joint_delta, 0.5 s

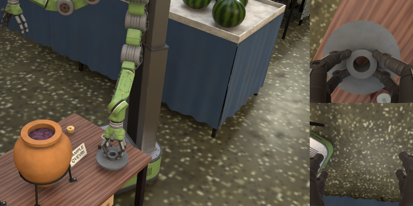R joints 32 19 29 64 128 142 150, 522 -450 328, 6 4 -100, 56 -83 0, 126, tips 18 -74 147, 18 74 147, -18 74 147, -18 -74 147. L joints 53 -13 32 56 21 -74 110, 317 508 73, 13 16 -98, 80 -60 1, 32, tips 19 24 145, 18 -24 146, -18 -24 146, -18 26 146. Torso joints 778. Base. Camera 936 1762 1344, -45 -69 -56, -87 49 10

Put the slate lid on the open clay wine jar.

R501501499500502498501500 L501469532546520442520485t499469485i500549470m500547471r500450470 B500500500
